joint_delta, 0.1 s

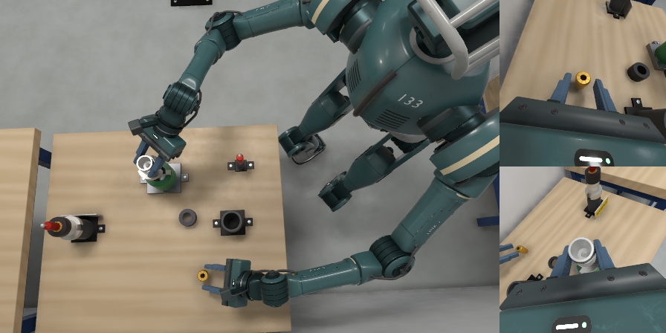R joints 55 36 -40 96 -141 73 26, 645 -207 183, 75 15 -64, 20 -98 1, 40. L joints 49 20 -39 67 -121 49 -22, 686 102 52, 60 -53 -60, -66 -75 0, 43. Torso joints 367. Base. Camera 548 103 999, -13 -19 -97, -81 59 0

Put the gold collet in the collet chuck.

R468504494502481468507490 L511474494455496481488460 B500500500
